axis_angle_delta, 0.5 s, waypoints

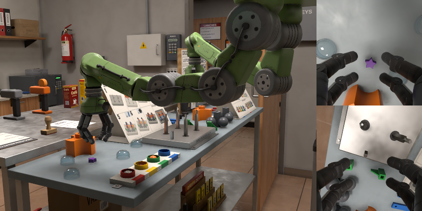R 501 -425 1046, 0 0 -100, 94 34 0, 53, tips 18 -35 147, 18 35 147, -18 35 146, -18 -35 146. L 631 159 954, -1 0 -100, 39 92 -1, 34, tips 19 25 147, 18 -25 147, -18 -25 146, -18 25 147. Base. Camera -114 1048 1241, 48 -86 -15, -88 -48 -2

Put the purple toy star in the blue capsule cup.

right position: -0.1 0.0 0.0; rotation: 0.24 0.95 0.21 0.1; gripper: 5.4; thumb: 0.0 -0.1 0.0; index: 0.0 0.0 0.0; middle: 0.0 0.0 0.0; ring: 0.0 0.0 0.0
left position: 1.4 -0.3 -2.9; rotation: 0.00 -0.11 0.99 8.9; gripper: 3.4; thumb: 0.0 0.0 0.0; index: 0.0 0.0 0.0; middle: 0.0 -0.1 0.0; ring: 0.0 0.0 0.0
base: 0.0 0.0 0.0
